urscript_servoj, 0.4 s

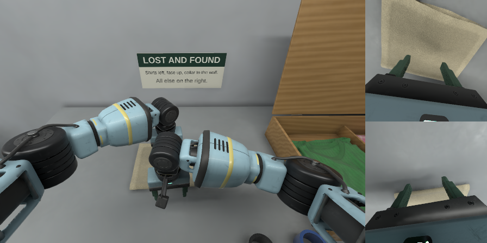R joints 81 7 -80 92 64 -96 74, 412 39 87, 0 0 -100, -13 99 0, 77. L joints 94 9 -89 59 79 -82 -122, 578 59 81, 0 1 -100, 13 -99 -1, 77. Torso joints 474. Base. Head 0 40. Camera 152 0 604, 77 0 -64, 0 -100 0
servoj([1.4218, 0.1168, -1.4033, 1.6086, 1.1181, -1.6839, 1.2938]) # right
rq_move(76) # right
servoj([1.6388, 0.1538, -1.5532, 1.0249, 1.3767, -1.4395, -2.1308]) # left
rq_move(76) # left
set_torso([0.474])
set_base([0.000, 0.000, 0.0000])
set_head([0.0006, 0.6984])

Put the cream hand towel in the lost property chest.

servoj([1.4233, 0.1072, -1.4038, 1.5833, 1.1202, -1.6795, 1.2787]) # right
servoj([1.6352, 0.1473, -1.5512, 0.9963, 1.3808, -1.4351, -2.1517]) # left
set_base([0.020, 0.014, -0.0273])
set_head([0.0007, 0.7011])
